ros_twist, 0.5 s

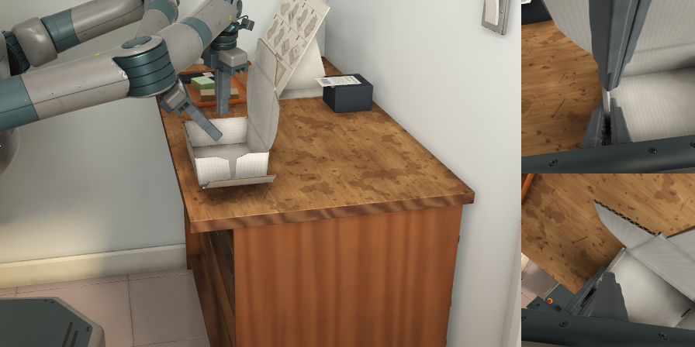R 626 90 101, -3 16 -99, 61 -78 -15, 0. L 607 97 34, 64 11 -76, 17 -99 0, 8. Base. Camera 659 -1578 682, 3 91 -41, 100 -4 0

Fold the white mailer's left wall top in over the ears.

right_twist: {linear: {x: -0.001, y: 0.000, z: -0.064}, angular: {x: 0.00, y: 0.00, z: -0.01}}
right_gripper: {position: 0.000}
left_twist: {linear: {x: -0.001, y: 0.000, z: 0.001}, angular: {x: 0.00, y: 0.00, z: 0.00}}
left_gripper: {position: 0.005}
cmd_vel: {linear: {x: 0.000, y: 0.000}, angular: {z: 0.000}}
